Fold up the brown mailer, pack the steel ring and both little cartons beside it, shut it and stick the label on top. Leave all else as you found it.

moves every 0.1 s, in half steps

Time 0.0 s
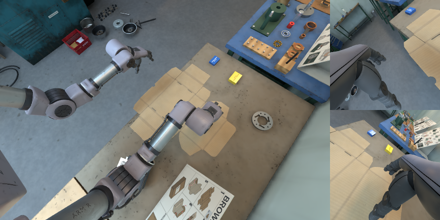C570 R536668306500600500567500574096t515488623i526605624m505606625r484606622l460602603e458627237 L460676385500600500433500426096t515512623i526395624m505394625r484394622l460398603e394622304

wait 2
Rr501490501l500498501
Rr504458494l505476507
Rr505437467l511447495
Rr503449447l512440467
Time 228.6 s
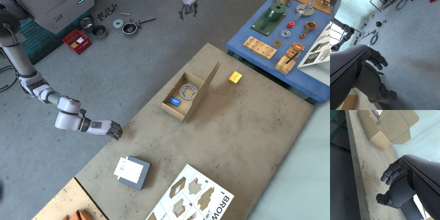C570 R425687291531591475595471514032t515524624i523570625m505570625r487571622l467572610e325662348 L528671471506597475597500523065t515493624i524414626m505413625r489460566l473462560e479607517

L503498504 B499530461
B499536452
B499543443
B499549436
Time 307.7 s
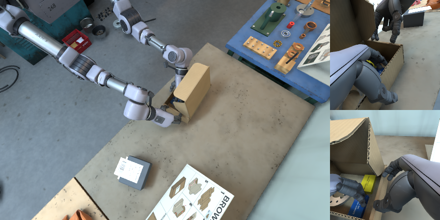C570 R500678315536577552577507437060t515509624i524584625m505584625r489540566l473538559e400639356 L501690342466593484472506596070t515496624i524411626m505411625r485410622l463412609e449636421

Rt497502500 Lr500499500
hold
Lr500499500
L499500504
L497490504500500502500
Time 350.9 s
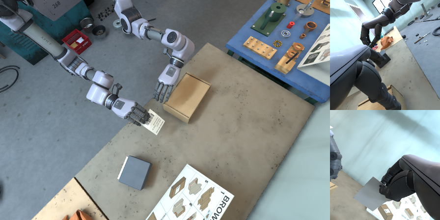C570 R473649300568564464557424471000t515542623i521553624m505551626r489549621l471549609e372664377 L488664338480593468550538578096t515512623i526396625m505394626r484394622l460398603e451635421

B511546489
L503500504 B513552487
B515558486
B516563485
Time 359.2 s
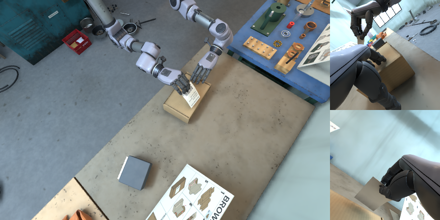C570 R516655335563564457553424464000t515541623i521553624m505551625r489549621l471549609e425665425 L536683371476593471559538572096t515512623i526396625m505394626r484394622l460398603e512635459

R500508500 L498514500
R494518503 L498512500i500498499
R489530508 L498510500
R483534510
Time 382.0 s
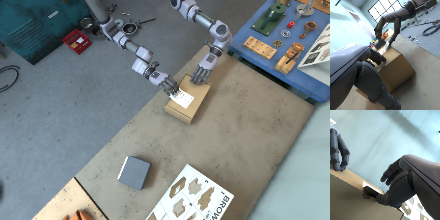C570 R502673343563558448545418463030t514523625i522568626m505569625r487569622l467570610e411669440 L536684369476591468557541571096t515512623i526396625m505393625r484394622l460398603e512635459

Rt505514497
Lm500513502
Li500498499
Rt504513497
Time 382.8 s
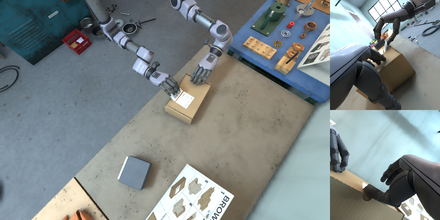C570 R503673343563557447544418463026t516528624i522568626m505569625r487569622l467570610e412669440 L536684369476591468558541571096t515512623i526394624m505393625r484394622l460398603e512635459

Li500499500
Li500501500
hold
hold
hold
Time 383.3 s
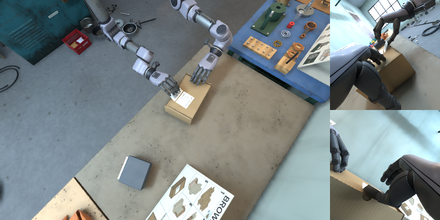C570 R503673343563557447544418463028t515525624i522568626m505569625r487569622l467570610e412669440 L536684369476591468558541571096t515512623i526394624m505393625r484394622l460398603e512635459

Lm500515502
hold
hold
R498502502
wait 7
Lm500516501
hold
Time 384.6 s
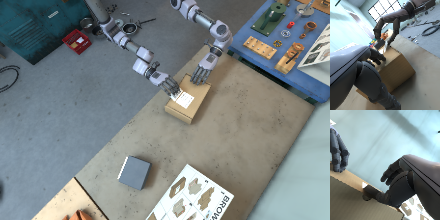C570 R503673342563557447544418463028t515525624i522568626m505569625r487569622l467570610e412669440 L536684369476591468558541571096t515512623i526394624m505393625r484394622l460398603e512635459

hold
hold
Lm500515502
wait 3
Lm500516503
hold
Li500501500
hold
Li500500501
L495518509
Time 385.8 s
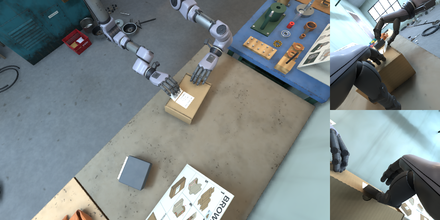C570 R503673342563557447544418463028t515525624i522568626m505569625r487569622l467570610e412669440 L536684369476591468558541571096t515512623i526395624m505393625r484394622l460398603e512635459

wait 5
Lm500517502
hold
R495500507500496500500
R495496509500492502500
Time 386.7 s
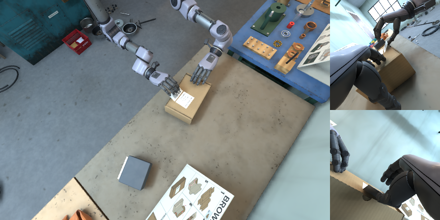C570 R502673343564557448544418464028t515525624i522568626m505569625r487569622l467570610e411669440 L536684369476591468558541571096t515512623i526395624m505393625r484394622l460398603e512635459

R499496504503494504500
R506498499504498503500
R508500497504500503500
R507502495505500505500 Li500501500m500517502
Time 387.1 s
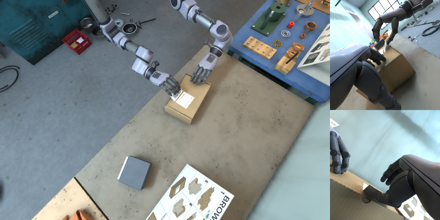C570 R503672343564560451547420463028t515525624i522568626m505569625r487569622l467570610e411669438 L536684369476591468558541571096t515512623i526395624m505393625r484394622l460398603e512635459

R507504495505500505500 Li500502500
R506502497503500504500 Li500503500
Li500503501m500517502
Li499507502
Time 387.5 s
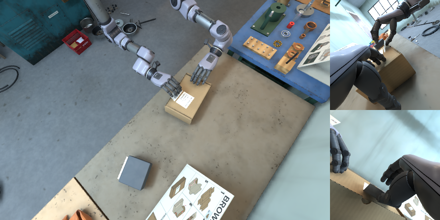C570 R505672341562562452549422462028t515525624i522568626m505569625r487569622l467570610e413668437 L536684369476591467558541571096t515512623i526396624m505393625r484394622l460398603e512635459

R498502502 Li499508503
hold
Li499507502
R499502504t500502500i500497500m500498500r500498500l501497500 Li499507502
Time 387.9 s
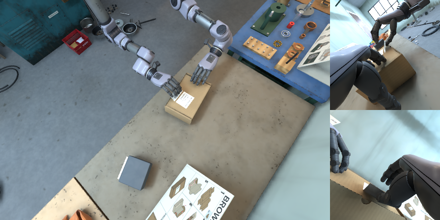C570 R505672341562562452549422462028t515525624i522568626m505569625r487569622l467570610e413668437 L536684369475591467558541571096t515512623i526398626m505395626r484394622l460398603e512635459

R497506506502500502500t500505500i499494500m500495500r500495500l501495500
R495508509l501495500 Li499507501
R495508509t500504500i499494500m500495500r500495500l501494500
R495506507t500503500i499494500m500495500r500495500l501494500 Lm500515501
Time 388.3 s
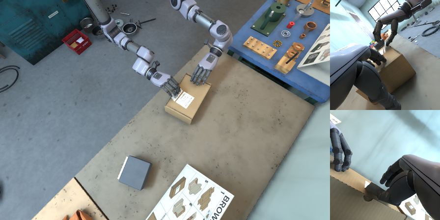C570 R504673342561563453550422461016t515530624i522561626m505563625r488563622l469563610e413668438 L536684369475591468558541571096t515512623i525399625m505395626r484394622l460398603e512635459

R497506506t500503500i499494500m500495500r500495500l501494500
R497506504t500504500i499494500m500495500r500495500l501494500 Li499508502
R495506507t500504500i499494500m500495500r500495500l501494500 Lm500514502
R495506507t500504500i499494499m500495500r500495500l501494500 Li499509502m500513502
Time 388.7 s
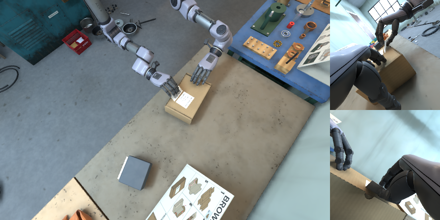C570 R503674343561563453550422461005t515535624i521554626m505556625r488557622l470555610e412668438 L536684369475591467558541571096t515512623i525399625m505395625r484394622l460398603e512635459

R495506507t500504500m500495500r500495500 Li499510502
Rt500504500m500495500r500495500
Rt499504500 Lm500512502
R499502504t499505500i500501500
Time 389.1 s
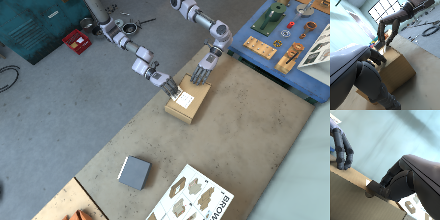C570 R503675343561563453550422461000t516538625i521551625m505552626r489552622l471552610e412669439 L536684369475591467558541571096t515512623i525399625m505395626r484394622l460398603e512635459

Rt499506500
Rt500506498i500497499m500497499r500498499l501497500
Rt501511495i499492497m500495497r500496498l501496499 Lm500511501
Rt502517492i499489496m500493496
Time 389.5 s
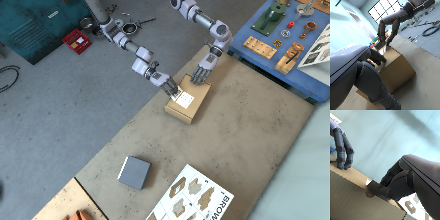C570 R503675343561563453550422461000t515539625i521551625m505551625r489551622l472549609e412669439 L536684369475591467558541571096t515512623i525399625m505395626r484394622l460398603e512635459

Ri499491497m500495497
Rm500495498r500498499
Lm500510501
hold
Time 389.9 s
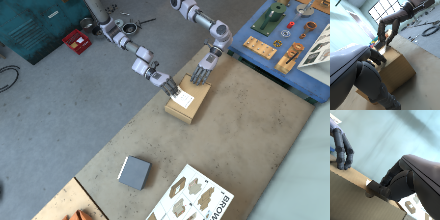C570 R503675343561563453550422461000t515540624i521550625m505551625r489550621l472548609e412669439 L536684369475591468558541571096t515512623i525399625m505395625r484394622l460398603e512635459

R499504506t503517494 Lm500510502
Lm500509502
R499504506
hold
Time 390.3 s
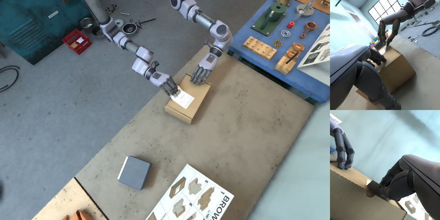C570 R503675343561563453550422461000t515540624i521550625m505551625r489550621l472548609e412669439 L536684369475591468558541571096t515512623i525399625m505395625r484394622l460398603e512635459

hold
Lm500508501
hold
hold
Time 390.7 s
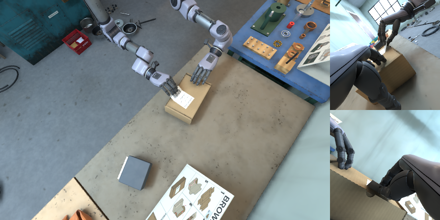C570 R503675343561563453550422461000t515540624i521550625m505551625r489550621l472548609e412669439 L536684369475591468558541571096t515512623i525399625m505395625r484394622l460398603e512635459

hold
Lm500507502
hold
hold
Ri499491496r500499500
hold
Lm500507501
hold
Lm500506501
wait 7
Lm500505501
hold
Rt504517493
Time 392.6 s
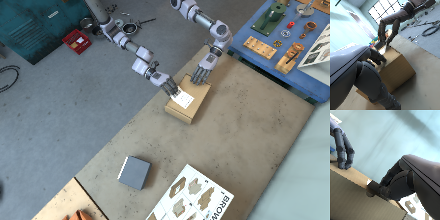C570 R503675343561563453550422461000t515540624i521550625m505551625r489551622l472548609e412669439 L536684369475591468558541571096t515512623i526399625m505394625r484394622l460398603e512635459

hold
hold
hold
hold
Lm500505502
hold
hold
hold
Lm500505501
hold
hold
Lm500504501
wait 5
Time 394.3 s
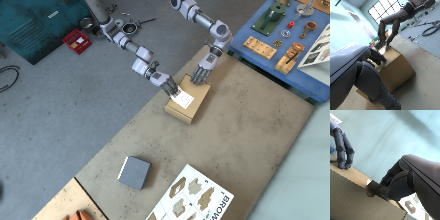C570 R503675343561563452550422461000t515540624i521550625m505551625r489550622l472548609e412669439 L536684369475591468558541571096t515512623i526398625m505394625r484394622l460398603e512635459

R501500504502500502500
R502496502505500505500
R504492499507500509500
R504492499510498511500
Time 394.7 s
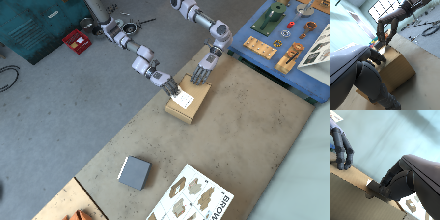C570 R504674343558568455554426459000t515540624i521550625m505551625r489550621l472548609e413668438 L536684369475591468558541571096t515512623i526398625m505394625r484394622l460398603e512635459

R504490499508498511500
R504490499505500507500
R504488499505502505500
R504488501505500505500
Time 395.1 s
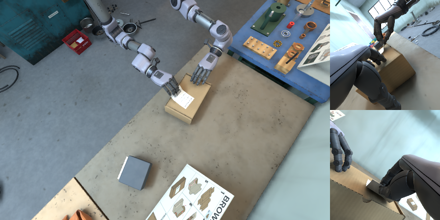C570 R504672342554573458558431456000t515540624i521550625m505551625r489550621l472548609e416668437 L536684369475591468558541571096t515512623i526398625m505394625r484394622l460398603e512635459

R504490501505500505500
R504492499504500503500t504516494i499490495r500499499
R504492499503500504500
R504490499
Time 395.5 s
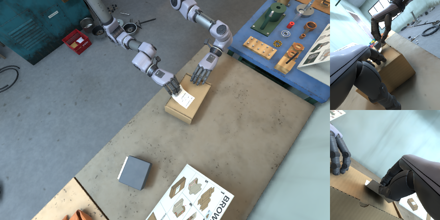C570 R505670342552575460560434454000t516540624i521551625m505551625r489549620l472548609e418667435 L536684369475591468558541571096t515512623i526398625m505393625r484394622l460398603e512635459

R504490499502500502500
R504492499502500502500
R504492497502500502500
R502492498
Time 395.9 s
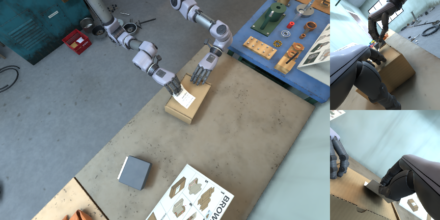C570 R507667341551576461560435453000t516540624i521551625m505551625r489549620l472548609e421667434 L536684369475591468558541571096t515512623i526398625m505393625r484394622l460398603e512635459

R502492500500500502500
R502492500
R504492499
R502492500
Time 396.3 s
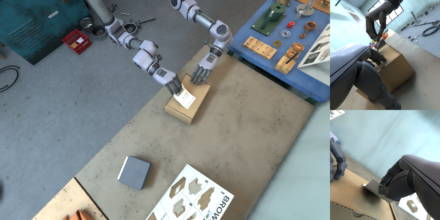C570 R507665340551577461561436453000t516540624i521551625m505551625r489549620l472548609e422666433 L536684369475591468558541571096t515512623i526398625m505393625r484394622l460398603e512635459

R502492500
R502490500
R504490499500500498500
R504492499
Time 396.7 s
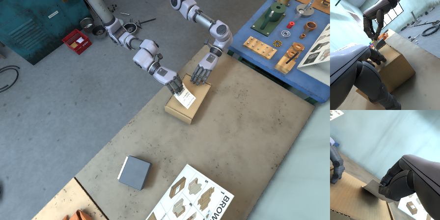C570 R508663340552576461560435454000t516540624i521551625m505551625r489549620l472548609e423666432 L536684369475591468558541571096t515512623i526398625m505393625r484394622l460398603e512635459

R502494500498500498500
R502494500
R502494500500500498500
R504492497500500498500
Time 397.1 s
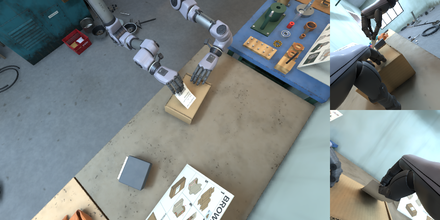C570 R509661339553575460560434454000t516540624i521551625m505551625r489549620l472548609e424666431 L536684369475591468558541571096t515512623i526398625m505393625r484394622l460398603e512635459

R502492498498500498500
hold
hold
hold
